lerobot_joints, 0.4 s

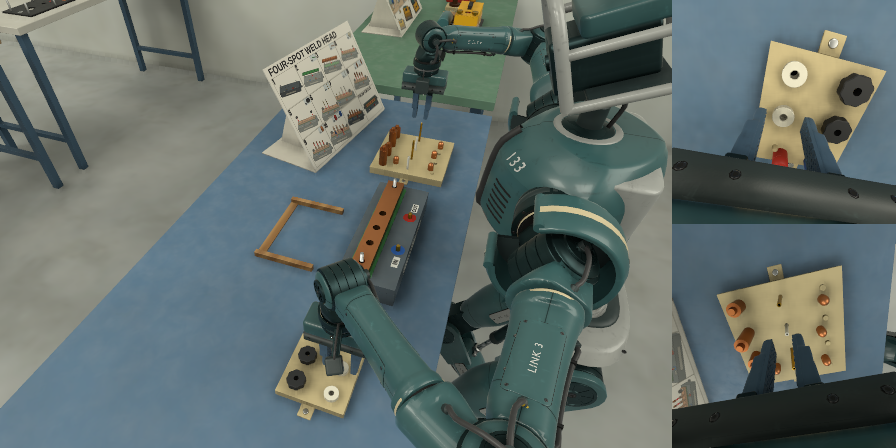R joints 132 84 -121 116 -82 98 -60, 356 -399 130, 0 -1 -100, -100 -2 0, 20. L joints 117 85 -123 130 -92 84 -45, 321 342 43, 0 0 -100, 100 1 0, 40. Torso joints 348. Base. Camera 184 723 736, 26 -69 -68, -94 -35 -1
{"right_j1.pos": 131.7, "right_j2.pos": 84.1, "right_j3.pos": -121.5, "right_j4.pos": 116.4, "right_j5.pos": -82.5, "right_j6.pos": 97.7, "right_j7.pos": -59.5, "right_grip.pos": 18, "left_j1.pos": 117.2, "left_j2.pos": 85.1, "left_j3.pos": -123.0, "left_j4.pos": 130.0, "left_j5.pos": -92.0, "left_j6.pos": 84.0, "left_j7.pos": -45.3, "left_grip.pos": 36, "t1.pos": 347.7, "forward.pos": 0.0, "left.pos": 0.0, "turn_left.pos": 0.0}

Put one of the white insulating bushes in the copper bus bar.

{"right_j1.pos": 131.7, "right_j2.pos": 84.1, "right_j3.pos": -121.5, "right_j4.pos": 116.3, "right_j5.pos": -82.5, "right_j6.pos": 97.7, "right_j7.pos": -59.5, "right_grip.pos": 18, "left_j1.pos": 114.9, "left_j2.pos": 84.9, "left_j3.pos": -124.0, "left_j4.pos": 129.9, "left_j5.pos": -94.2, "left_j6.pos": 81.4, "left_j7.pos": -44.9, "left_grip.pos": 36, "t1.pos": 347.8, "forward.pos": 0.0, "left.pos": 0.0, "turn_left.pos": 0.0}
